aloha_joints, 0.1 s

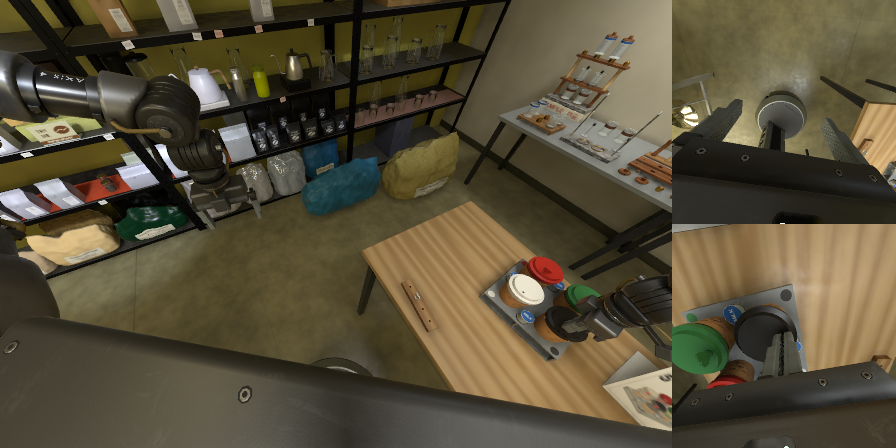R joints 81 80 -111 99 -61 -6 66, 359 -575 144, 0 0 -100, -67 74 0, 3. L joints 117 46 -125 121 -67 8 7, 450 330 312, 0 0 -100, 44 -90 0, 110. Torso joints 886. Base. Camera 124 12 774, 60 9 -80, 15 -99 0
[2.035, 0.807, -2.190, 2.114, -1.174, 0.132, 0.120, 1.00, 1.417, 1.391, -1.942, 1.727, -1.058, -0.105, 1.145, 0.03, 0.886, 0.000, 0.000, 0.000]

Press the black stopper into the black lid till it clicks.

[2.035, 0.807, -2.190, 2.113, -1.174, 0.133, 0.119, 1.00, 1.415, 1.390, -1.942, 1.723, -1.055, -0.103, 1.142, 0.00, 0.886, 0.000, 0.000, 0.000]
